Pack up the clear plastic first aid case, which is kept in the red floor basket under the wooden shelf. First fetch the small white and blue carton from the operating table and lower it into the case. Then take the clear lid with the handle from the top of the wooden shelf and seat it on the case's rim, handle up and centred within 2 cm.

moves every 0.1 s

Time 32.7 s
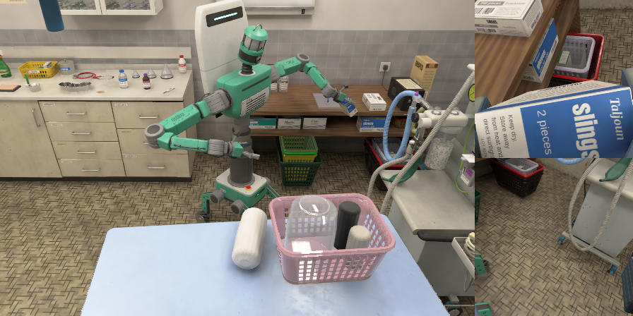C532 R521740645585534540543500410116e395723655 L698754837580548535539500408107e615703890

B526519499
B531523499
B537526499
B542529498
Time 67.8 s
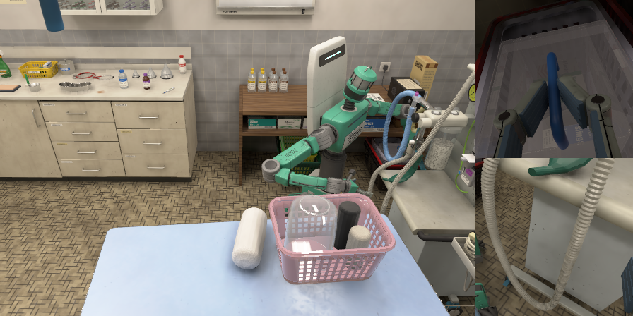C532 R670793637587534536539500408116e545776652 L827872866502537593600500498010e796776839

hold
hold
hold
hold
L499498510
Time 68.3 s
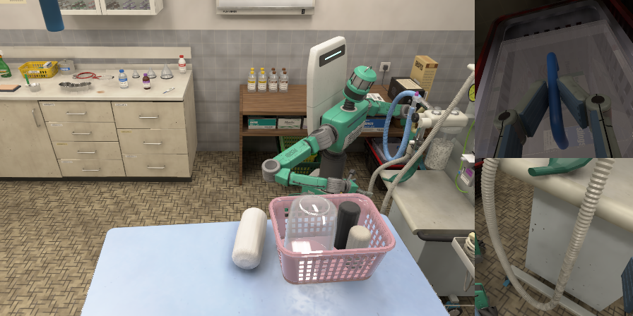C532 R670793637587534536539500408116e545776652 L827872866501537593600500499010e796776839

L499499521499499499500
L498499531
L498500534499499499500
L498501533
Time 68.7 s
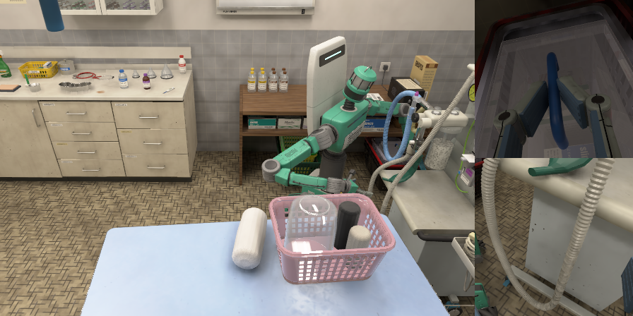C532 R670793637587534537539500408116e545776652 L827872877500538592600499500010e794775844

L498503530499499499500
L499506523
L499509516
L499511507
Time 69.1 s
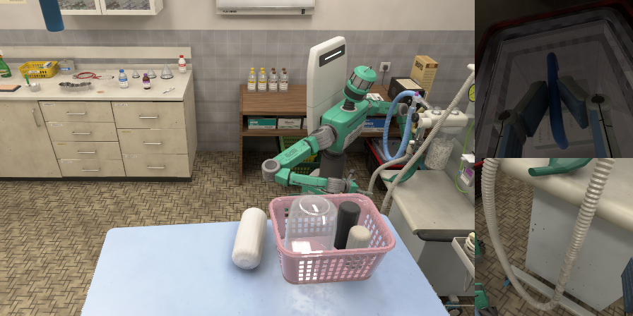C532 R670793637587534536539500408116e545776652 L826875887500539592600499501010e793777847

L499511502
L499510500
L500510500
L500509500
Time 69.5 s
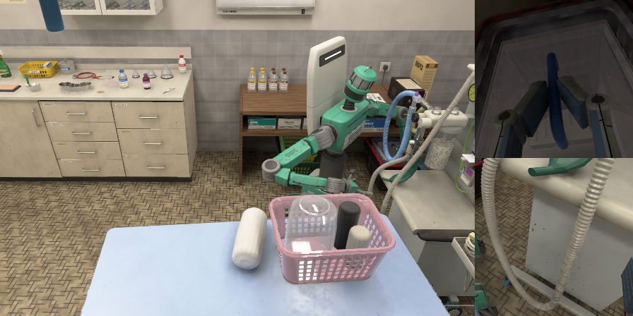C532 R670793637587534536539500408116e545776652 L826881888500539592600499501010e792782844

L499508500
hold
L499500500
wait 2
L500499500
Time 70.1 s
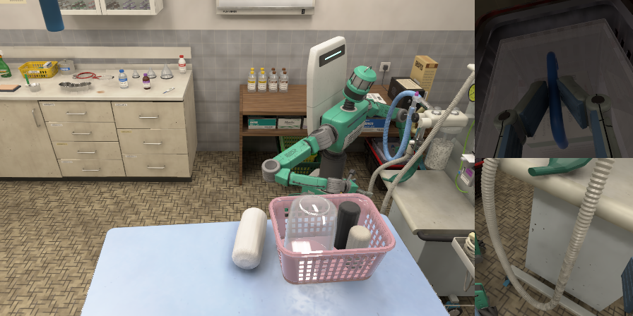C532 R670793637587534536539500408116e545776652 L826883888500539592600499501010e792784842

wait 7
L500499500500500500536
hold
hold
hold
hold
hold
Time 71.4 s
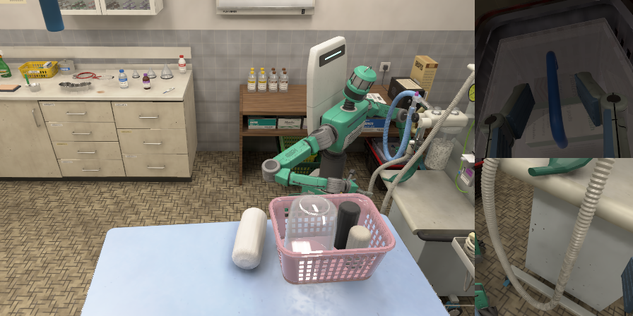C532 R670793637587534536539500408116e545776652 L826883888500539592600499501047e792784842

hold
hold
L499497498500500500504
L499493490
L500489480500501501512
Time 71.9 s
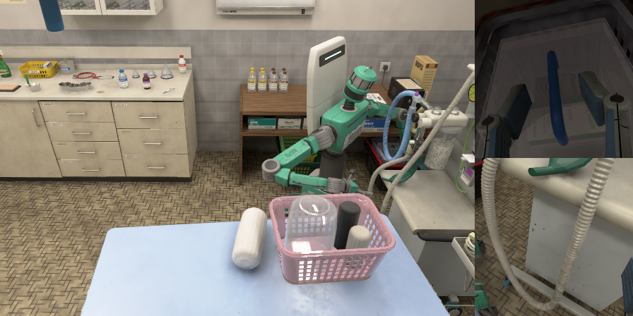C532 R670793637587534536539500408116e545776652 L826882886500539592600499501049e793783842

L500484470
L500479464500501501509
L500475461
L499472461498500500511
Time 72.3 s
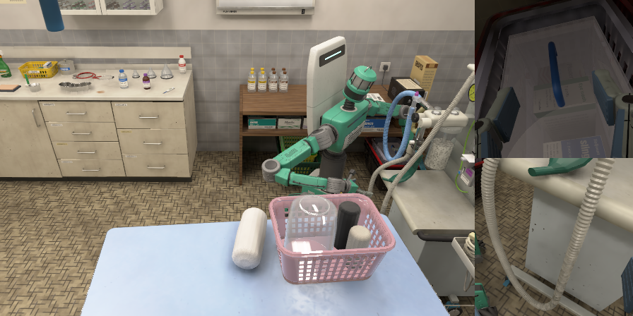C532 R670793637587534536539500408116e545776652 L826875872501539592600500499068e795777841

L499469461496500500500
L500466462495500500511
L500466462495499500500
L499467464496499500507
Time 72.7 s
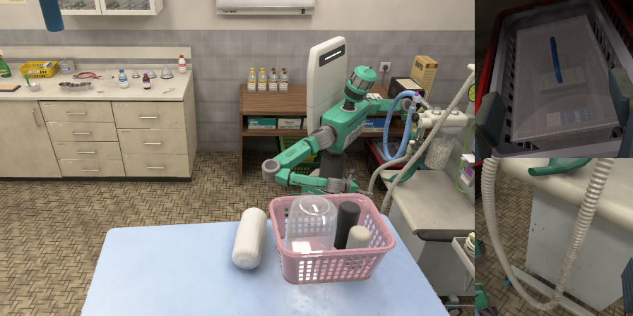C532 R670793637587534536539500408116e545776652 L826862856501546589600500499090e796766843

L499471468497499500500
L500476474497500500503
L500483481497500500500
L499488488
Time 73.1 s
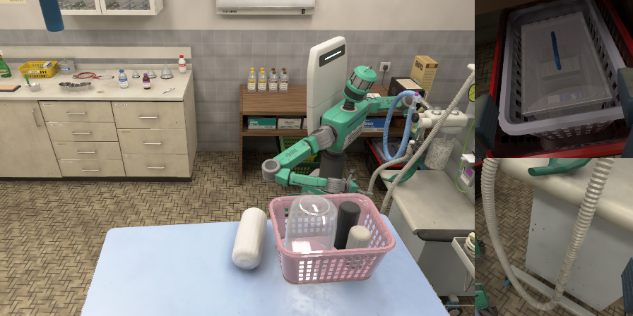C532 R670793637587534537539500408116e545776652 L826852844501550587600500499100e796760844

L499493494
L500497498
hold
hold
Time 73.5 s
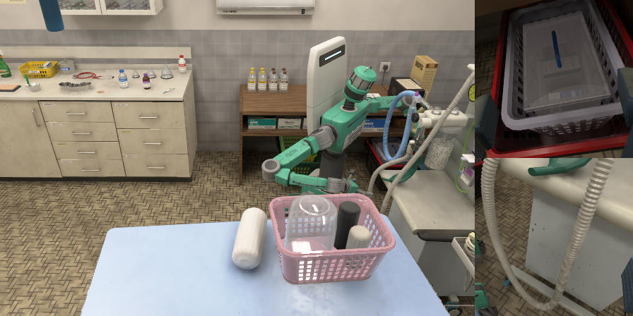C532 R670793637587534536539500408116e545776652 L826851843501550587600500499100e797760844

hold
hold
hold
hold
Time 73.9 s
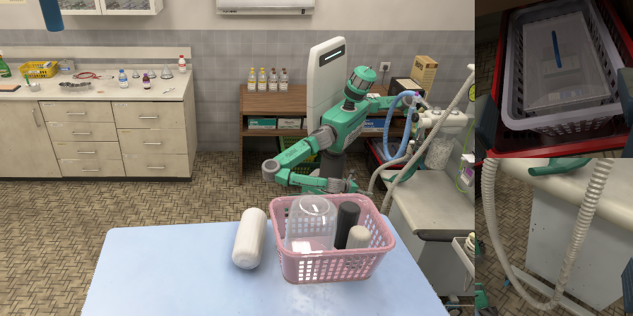C532 R670793637587534536539500408116e545776652 L826851843501550587600500499100e797760844

hold
hold
hold
hold
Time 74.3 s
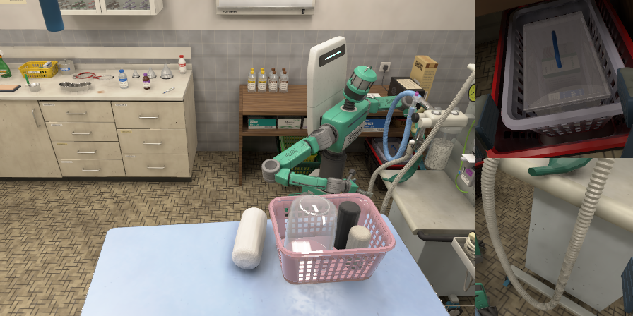C532 R670793637587534536539500408116e545776652 L826851843501550587600500499100e797760844

done
